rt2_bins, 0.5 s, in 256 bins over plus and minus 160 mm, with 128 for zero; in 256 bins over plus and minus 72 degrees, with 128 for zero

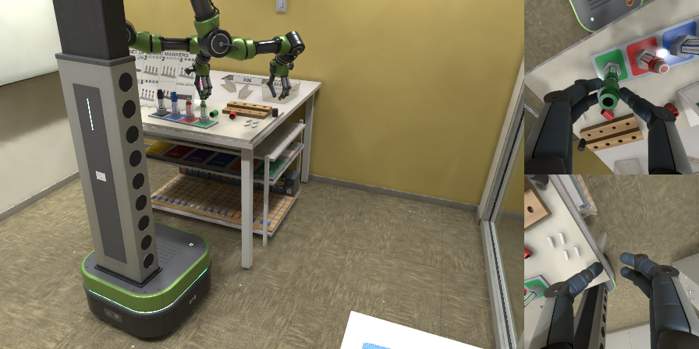R 483 -405 937, 0 0 -100, -25 -97 0, 24, tips 0 -21 145, 12 20 147, -12 20 147. L 402 -64 911, -2 -2 -100, 42 90 -3, 21, tips 0 18 145, 12 -21 147, -12 -21 146. Base. Camera -1124 -1146 1437, 80 40 -45, 46 -89 2

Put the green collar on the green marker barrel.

0 128 128 128 128 128 128 207 128 128 128 128 128 128 128 128 128 128 128 128 128 128 128 242 128 128 128 128 128 128 128 128 128 128 128 128
